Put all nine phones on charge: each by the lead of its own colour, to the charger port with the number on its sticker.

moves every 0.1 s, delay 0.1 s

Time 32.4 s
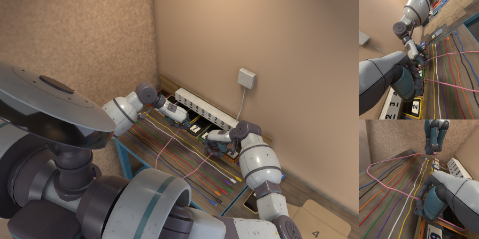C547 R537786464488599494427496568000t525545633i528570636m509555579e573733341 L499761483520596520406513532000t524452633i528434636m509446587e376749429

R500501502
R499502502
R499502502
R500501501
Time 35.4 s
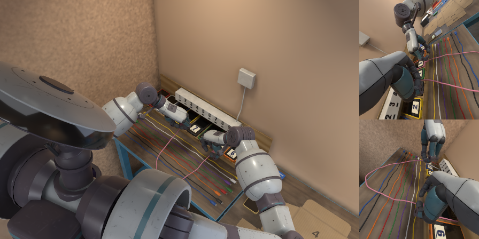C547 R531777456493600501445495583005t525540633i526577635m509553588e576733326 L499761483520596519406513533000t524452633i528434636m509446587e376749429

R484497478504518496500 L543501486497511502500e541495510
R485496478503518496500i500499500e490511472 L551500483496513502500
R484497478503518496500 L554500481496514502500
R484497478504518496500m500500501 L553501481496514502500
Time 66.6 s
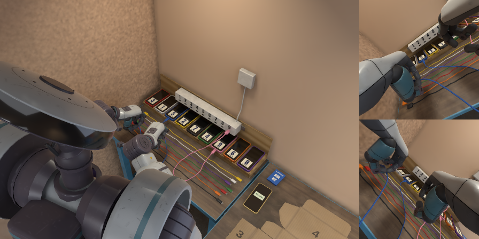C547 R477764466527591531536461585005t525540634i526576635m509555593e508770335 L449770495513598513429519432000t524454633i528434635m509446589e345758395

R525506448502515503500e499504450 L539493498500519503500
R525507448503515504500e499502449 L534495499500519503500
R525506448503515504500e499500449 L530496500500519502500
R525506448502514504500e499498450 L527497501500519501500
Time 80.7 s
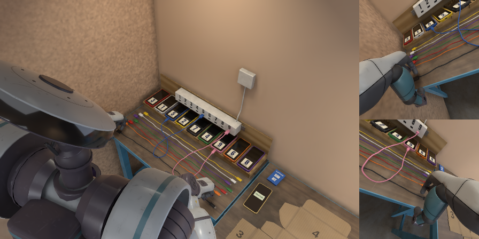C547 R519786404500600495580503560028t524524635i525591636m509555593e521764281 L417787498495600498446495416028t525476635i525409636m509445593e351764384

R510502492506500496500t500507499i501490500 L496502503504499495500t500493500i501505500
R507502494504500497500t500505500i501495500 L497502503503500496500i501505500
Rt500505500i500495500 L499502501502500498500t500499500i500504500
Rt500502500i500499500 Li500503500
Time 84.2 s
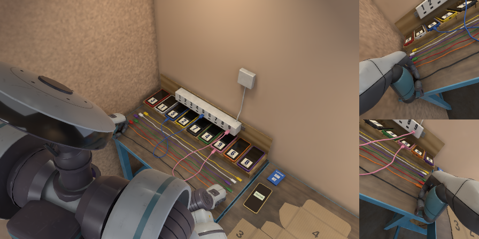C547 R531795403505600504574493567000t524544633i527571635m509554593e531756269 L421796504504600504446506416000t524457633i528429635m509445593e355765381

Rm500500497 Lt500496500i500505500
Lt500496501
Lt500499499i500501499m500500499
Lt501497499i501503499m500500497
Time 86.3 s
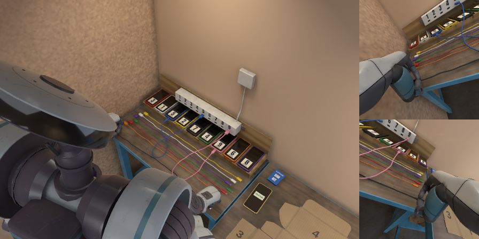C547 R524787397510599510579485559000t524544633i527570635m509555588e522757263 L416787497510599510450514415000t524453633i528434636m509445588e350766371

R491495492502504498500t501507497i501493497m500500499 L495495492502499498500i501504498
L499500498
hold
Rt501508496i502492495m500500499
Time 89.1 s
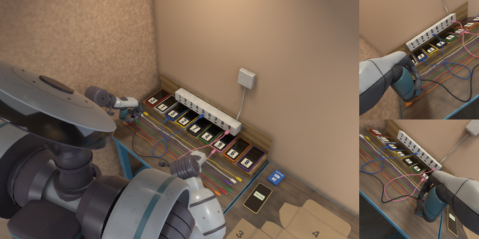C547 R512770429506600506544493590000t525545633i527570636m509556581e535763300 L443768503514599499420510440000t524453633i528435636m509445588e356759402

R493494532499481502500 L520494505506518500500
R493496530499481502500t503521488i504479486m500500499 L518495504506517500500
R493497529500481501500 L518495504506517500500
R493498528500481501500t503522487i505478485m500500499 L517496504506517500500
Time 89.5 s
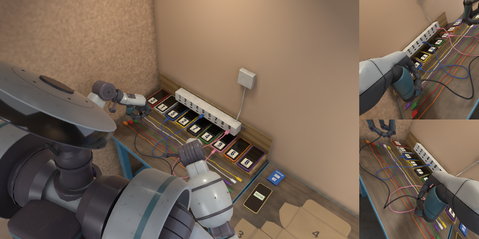C547 R510768443504600503518496598000t525545633i528570636m509556580e543760315 L451766505513599504408514464000t524453633i528435636m509445588e358756411

R493499527500481501500 L517496504507517500500
R493500526500481502500 L517497504507517500500
R493501526500481502500 L517497504506517500500
R493501526500481501500 L516496504506517500500
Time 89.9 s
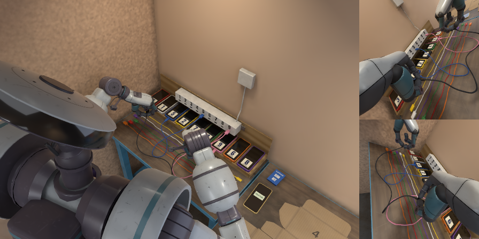C547 R507768454503600503490497599000t525545633i527570636m509556579e549756326 L459764507514598511402515490000t524453633i528435636m509445588e360752419

R493501526501481501500 L516496504506517500500e512492516
R493500526501481501500 L516497504506517500500
R493500525500481501500 L517497503506517501500
R493501525500481501500 L515497503506515501500
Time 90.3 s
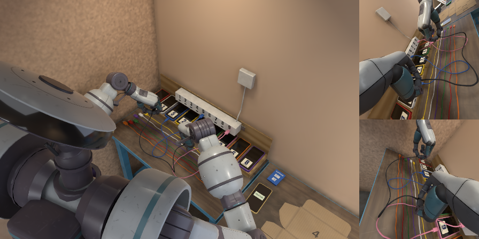C547 R504768465502600503463498593000t525545633i527570636m509556579e554750338 L466762509517597516402515517000t524453633i528435636m509445588e364748426

R493501526500481501500 L512497503505512500500
R494503526500481502500 L507499502503508500500
R495505527499481502500 L503499501
R498512528498483503500
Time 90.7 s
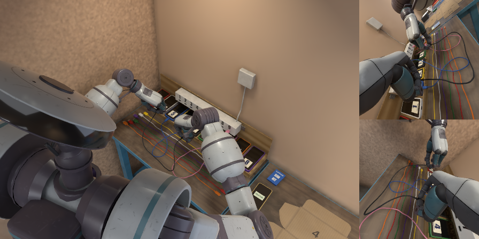C547 R502769476500600502439498579000t525545633i527570636m509556579e555745351 L471761510519596520406512532000t524453633i528435636m509445588e368745431

R502521528497486505500
R507531523496491506500
R511535518495496506500
R512529513495500504500
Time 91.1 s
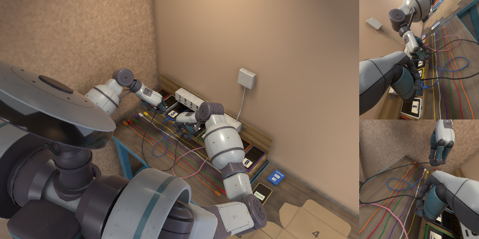C547 R503779486494600496425498567000t525545633i527570636m509556579e552741364 L471762510519596520406512532000t524453633i528435636m509445588e368745432

R511518510498501502500
R507508507500500501500t503524486i505477485m500500499
R503503503500500500500
hold
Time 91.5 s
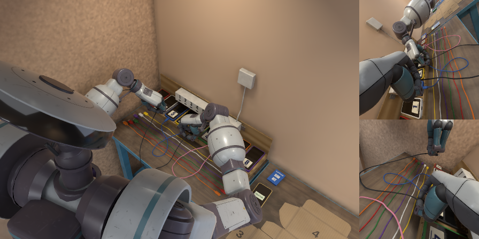C547 R507786490490599492426498567000t525545633i527570636m509556579e549740369 L471761510519596520406512532000t524453633i528435636m509445588e368745432

R500500500
hold
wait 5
L500499500
hold
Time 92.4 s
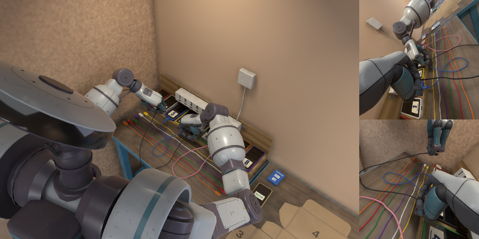C547 R507786490490599492426498567000t525545634i527570636m509556578e549740369 L471761510519596519406512532000t524453633i528435636m509445588e368745432

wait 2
R501500501
R501499502
R502499503
R502499503
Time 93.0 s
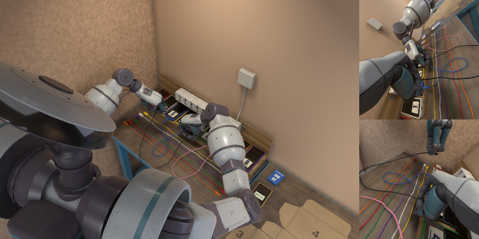C547 R507786491490599492426498567000t525545634i527570636m509556578e549740369 L471761510519596520406512532000t524453633i528435636m509445588e368745432

R503499501
hold
R501500501
R500501502
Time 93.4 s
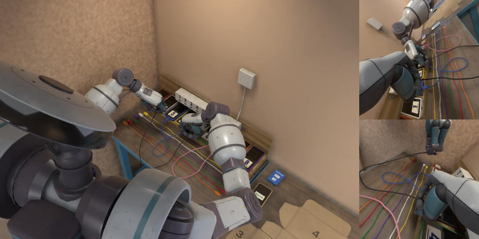C547 R508785491490599492426498567000t524545634i527570636m509556578e549739370 L471761510519596520406512532000t524453633i528435636m509445588e368745432

R499502502
R499503502
R500500501
R502499500
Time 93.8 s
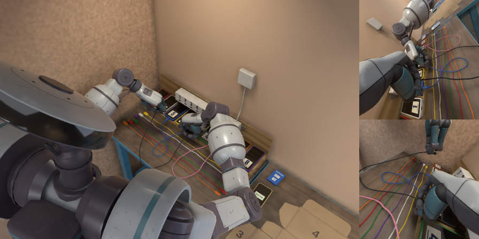C547 R508786492490599492426498567000t524545634i527570636m509555578e548739370 L471761510519596520406512532000t524453633i528435636m509445588e368745432

R503499500
R503498500
R502499501
R502500503
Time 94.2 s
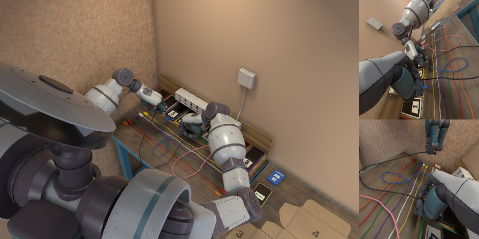C547 R508786492490599492426498567000t524545634i527570637m509556578e549739370 L471761510519596520406512532000t524453633i528435636m509445588e368745432

R502501504
R502501505
R505500506
R507500507
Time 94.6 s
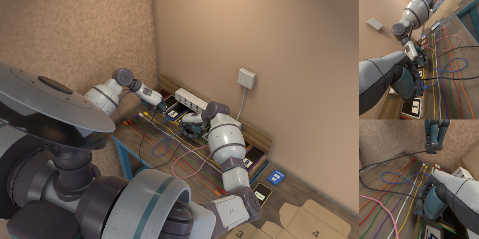C547 R508786492490599492426498567000t525545634i527570636m509555578e548739371 L471761510519596520406512532000t524453633i528435636m509445588e368745432

R507500506
hold
R506500505
hold
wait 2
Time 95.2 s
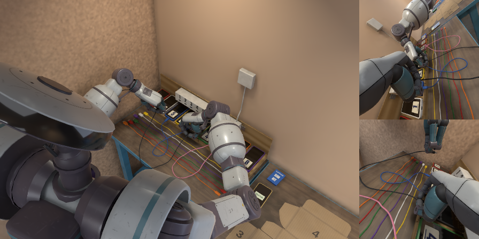C547 R509786493490599492426498567000t526545634i527570636m509556578e548739372 L470761510519596520406512532000t524453633i528434636m509445588e368745432

R505499502
R503498499
R501500501
R500502503t503524485i505476483
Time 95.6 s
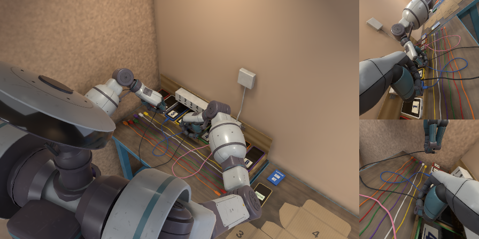C547 R509786493491599492426498567000t525545634i527570637m509556578e549739371 L471761510519596519406512532000t524453633i528434636m509445588e368745432

R502500502
R504498501
R503499502
R502501504
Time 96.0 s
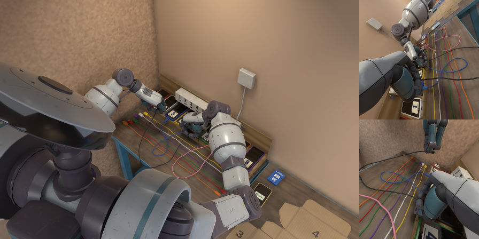C547 R509786493490599492426498567000t525545634i527570637m509556578e548739372 L471761510519596519406512532000t524453633i528434636m509445588e368745432

R503501504
R504500504
hold
R504500504
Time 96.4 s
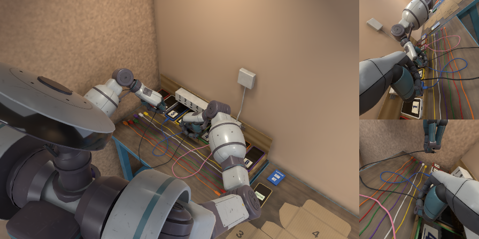C547 R509786493490599492426498567000t525545634i527570637m509556578e548738372 L470761510519596520406512532000t524453633i528434636m509445588e368745432

hold
hold
R505500505
R506500506
hold
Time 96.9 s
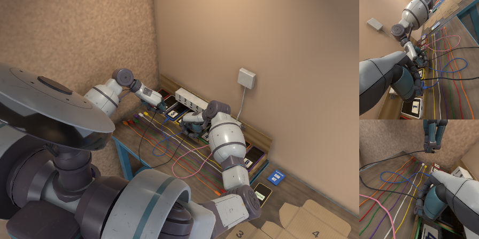C547 R509786493490599492425498567000t526545634i527570637m509556578e548738372 L470761510519596520406512532000t524453633i528434636m509445588e368745432

hold
hold
R503500503t501522487i504478486m500500501
R500500500t500512493i502489492m500499506
R499500500t499500498i500502497m500498510
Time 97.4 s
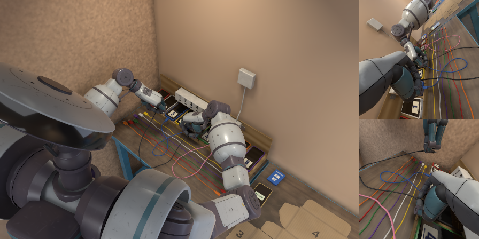C547 R509786493491599492426498567000t526545634i528570637m509555579e548738372 L471761510519596520406512532000t524453633i528434636m509445588e368745432

R499498499t498495500i499506499m500500508
R498487497500501500500t498494500i499507499m499501509
R495475494501502499500m499501507
R491473486504507496500i500501500m500500503
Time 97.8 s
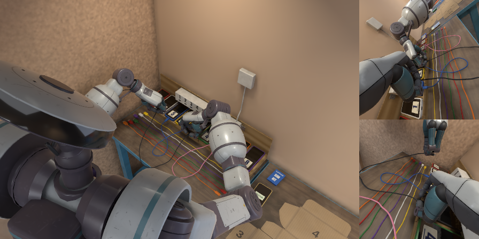C547 R509782493491599493426498568005t524541633i527576635m508555591e549739371 L471761510519596519406512532000t524453633i528434636m509445588e368745432

R489477478506513494500t500499500m500500501
R486482473507515493500t500501500
R486482474508516493500t500501500 L502499499
R487484474508516493500 L512499494500502501500
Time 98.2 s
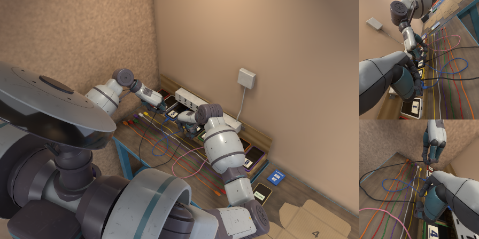C547 R504773484499600503439497580005t524540633i527577635m508555593e553742360 L471761510519596519406512532000t524453633i528434636m509445588e368745432

R487486473507516494500 L525500488499505502500
R490488471507517494500 L537500483499507503500
R493490469506518495500 L545500480499508503500
R496493467505518496500 L548500477498509503500
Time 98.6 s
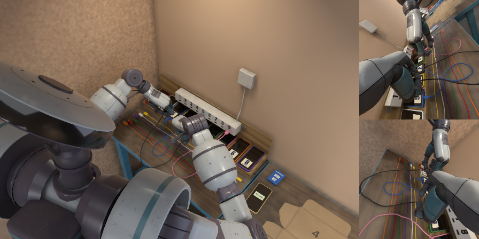C547 R499767472510599514461491591005t524540633i527577635m508555593e552749346 L482761504518597517409510539000t524453633i528434636m509445588e374744434

R498495465505518497500 L548499476498509503500e539497507
R502498463504519499500 L548500477499509503500e541497506
R507501460503519500500 L548501477499509504500
R510504459503519501500 L548499477498509504500
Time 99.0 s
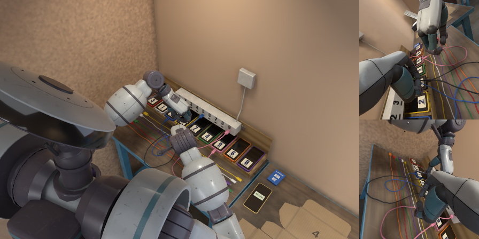C547 R499764457515597518487484598005t524540633i527577635m508555593e546756331 L503762494515598513414507551000t524453633i528435636m509445588e390743437

R511505459503519502500 L547499478498509503500
R511506458502519503500 L547504481497508504500e535481514
R511507458501519503500 L544509488495507505500e537476516
R511507459501519502500 L535514502493504506500
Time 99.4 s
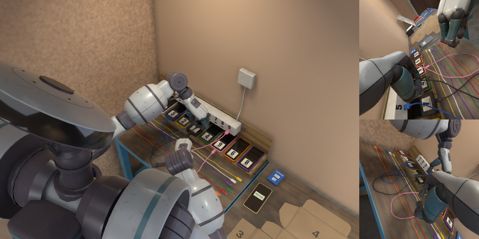C547 R503766440516597518514479597005t524540633i527577635m508555593e539762311 L523763485510599507421503562000t524453633i528435636m509445588e407738441

R511508459501519502500 L526520512492502507500
R513509460500519503500 L517517515495500505500
R514510462498519504500 L511509511498500502500
R514512466496519504500e480501474 L504504506
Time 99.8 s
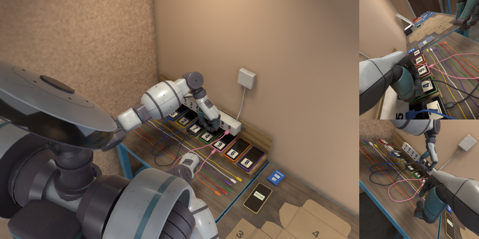C547 R509768423515598516542479588005t524540633i527577635m508555593e530764292 L533770489501600497423503563000t524453633i528435636m509445588e424728446

R515514470494518505500e482502482
R517516474492516506500e483503490
R518519477490516507500e484504496
R518518481489515508500
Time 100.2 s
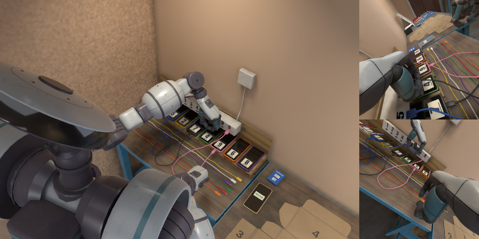C547 R515774410509599506564490576005t524540633i527577635m508555593e522764282 L533771489501600497423503564000t524453633i528435636m509445588e426726446

R518518482489514508500
R515517484490512507500
R511512489493509505500
R506506495496505502500
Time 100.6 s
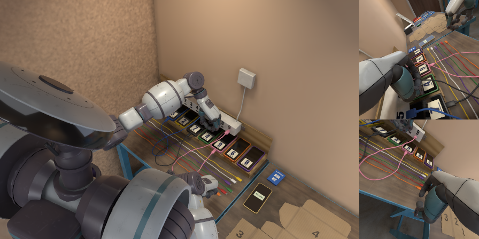C547 R522780402497600492578507562005t524540633i527577635m508555593e517766282 L533771489502600497423503564000t524453633i528435636m509445588e426726446

R502503498
R500501500499500500500
hold
hold
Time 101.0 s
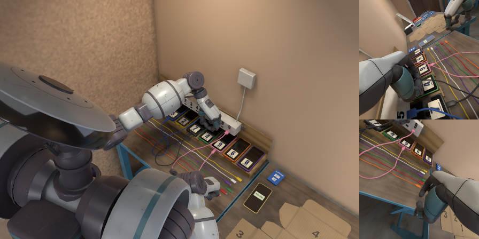C547 R523781401496599490580509560005t524540633i527577635m508555593e516766283 L533770490502600498423503564000t524453633i528435636m509445588e426726446

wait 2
L502500500
L503500501
L504500502
L503501502
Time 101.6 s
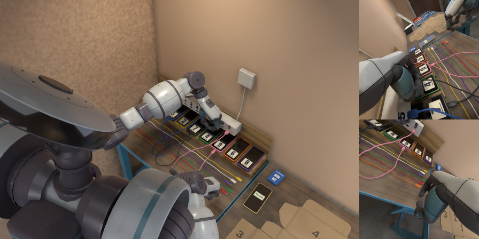C547 R522781401496599490580509560005t524540633i527577635m508555593e516766283 L534770490502600498423503564000t524453633i528435636m509445588e427726446

L502502502
L502501501
L501499501
L500498501
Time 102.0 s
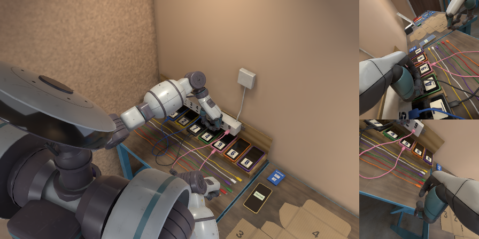C547 R522781401496599490580509560005t524540633i527577635m508555593e516766283 L535771490501600497423503564000t524453633i528435636m509445588e428725446

L499497502
hold
L500499501
L501501500
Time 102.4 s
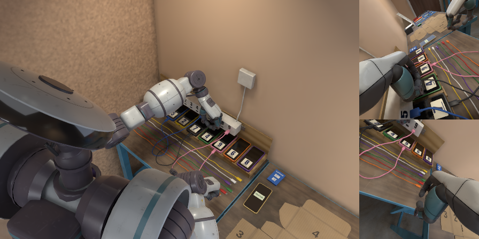C547 R522781401496599490580509560005t524540633i527577635m508555593e516766283 L535770491502600498423503564000t524453633i528434636m509445588e428724447

L502502500
L502502500
L502501501
L502499502
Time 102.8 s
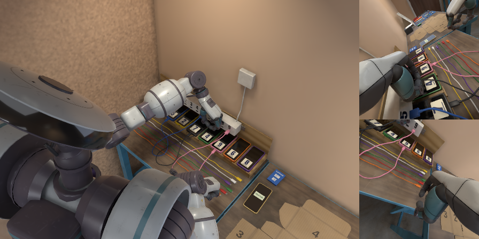C547 R522781401496599490580509560005t524540633i527577635m508555593e516766283 L535771491501600498423503564000t524453633i528435636m509445588e428724446

L503498502500502500500
L505499503500504500500
L506500502501506500500
L507500501501507500500
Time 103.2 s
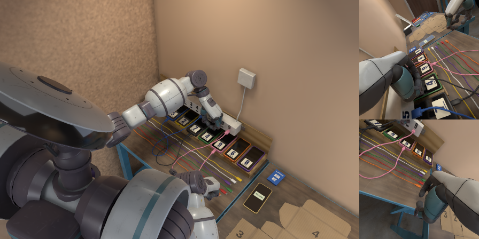C547 R522781401496599490580509560005t524540633i527577635m508555593e516766283 L536770491501600498425503567000t525453633i528435636m509445588e430723447

hold
hold
Lt498495498m500500499
Lt499494498i501505497
hold
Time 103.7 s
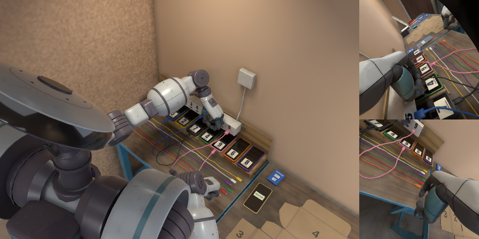C547 R522781401496599490580509560005t524540633i527577635m508555593e516766283 L537770491501600499429502570000t527454633i528435636m509445587e432721447

Lt499493497i501506496m500500498
L503500502500501500500
L505500504t499492497i501507496
L507499505500501500500t499492496i501508495
L509499506500502500500t498491496
L509500507i501509495
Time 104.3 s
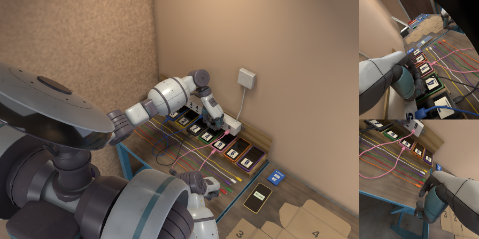C547 R522781401496599490580509560005t524540633i527577635m508555593e516766283 L537770492501600499430502571000t527453633i528435636m509445586e434720447

L508501506500501500500t498490495i502509494
Li502510494
Lt498489495
L505500505
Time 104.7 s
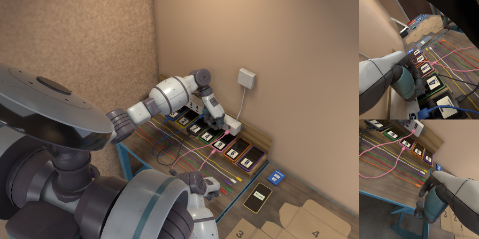C547 R522781401496599490580509560005t524540633i527577635m508555593e516766283 L538770492502600499431502572000t528453633i528435636m509445586e435719448

Lt498488494i502511493m500500499
hold
L505500505i503512492
L503500502t498492495i502507494m500500501
L500500500t497500498i500497497m500501504
L500500499t496506500i499490499m500500507
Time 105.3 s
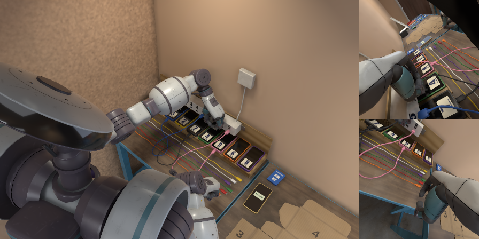C547 R522781401496599490580509560005t524540633i527577635m508555593e516766283 L538770492502600499431502572000t528453633i528435636m509445585e435719448

L500497499t496507501i498489500m500500507
L498487497t496507501m500500503
L493479495500498499500t497505501i500497501m499500502
L483481491502492496500t499502500
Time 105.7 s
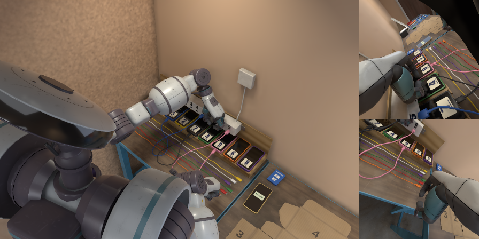C547 R523781401496599490580509560005t524540633i527577635m508555593e516766283 L538768491502600499431502572004t524459633i526423635m509446593e433720448

L472492488504487493500t501499500i500501500
L466498486504485492500e437541486
L466498487504484491500e435534486
L468500486504484491500e435528485
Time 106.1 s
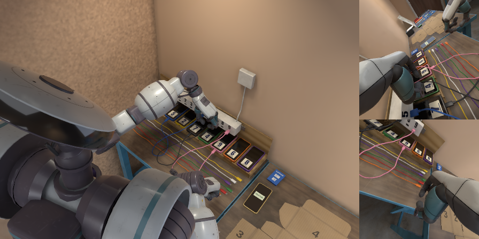C547 R522781401496599490580510560005t524540633i527577635m508555593e516766283 L528763487510599505420505560005t524460633i526423636m508446593e414733444

L468503485504484491500e439528478
L468502486505484491500
L467501486505483491500
L465501488504483491500
